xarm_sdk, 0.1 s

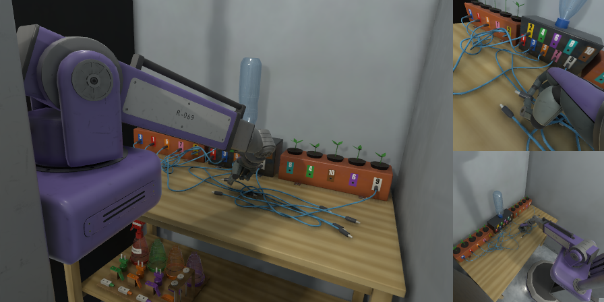R 587 -74 36, -13 41 -90, 97 22 -4, 0, tips 18 36 105, 19 56 103, 7 33 79, -9 29 72, -16 30 62. Base. Camera -304 -407 444, 89 35 -30, 38 -92 5
arm.set_servo_cartesian([586.9, -73.8, 36.2, -177.7, -25.6, 102.0])
arm.set_gripper_position(0)
arm.move_thumb(18.1, 36.0, 104.6)
arm.move_index(19.3, 56.4, 103.2)
arm.move_middle(6.7, 32.5, 78.8)
arm.move_ring(-8.5, 29.3, 71.9)
arm.move_little(-16.1, 30.3, 61.7)
base.move(0.0, 0.0, 0.0)

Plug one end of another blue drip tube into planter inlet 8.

arm.set_servo_cartesian([600.0, -92.7, 52.6, -178.2, -25.6, 89.7])
arm.move_thumb(19.1, 51.0, 94.6)
arm.move_index(22.3, 42.4, 94.2)
arm.move_middle(6.7, 31.5, 74.8)
arm.move_ring(-8.5, 28.3, 67.9)
arm.move_little(-16.1, 29.9, 58.8)
